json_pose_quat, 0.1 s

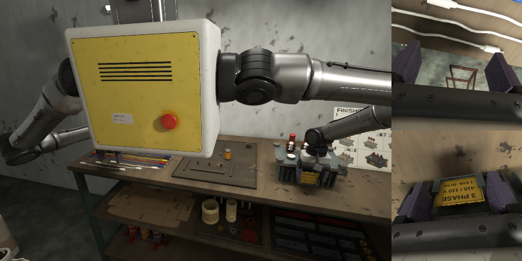R 301 -499 78, -2 1 -100, 3 100 1, 80. L 311 441 60, 0 0 -100, 0 -100 0, 94. Base. Camera -451 -207 573, 90 22 -38, 22 -97 -4
{"right": {"position": [0.301, -0.499, 0.078], "rotation": [0.008, -0.015, -1.000, -0.003], "gripper": 0.080}, "left": {"position": [0.311, 0.441, 0.060], "rotation": [0.000, 1.000, 0.000, 0.000], "gripper": 0.094}, "base": [0.000, 0.000, 0.000]}

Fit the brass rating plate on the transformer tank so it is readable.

{"right": {"gripper": 0.085}}
